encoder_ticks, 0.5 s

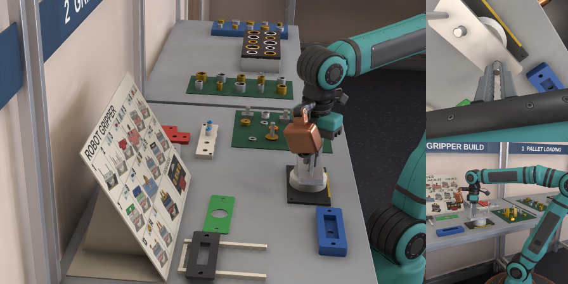R joints -25 -26 124 0 82 -25, 357 139 88, 0 0 -100, -77 64 0, 11. Camera 729 1506 798, -9 -90 -43, -100 9 3
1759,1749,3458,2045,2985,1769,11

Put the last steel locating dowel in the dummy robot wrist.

1759,1751,3469,2045,2973,1769,0
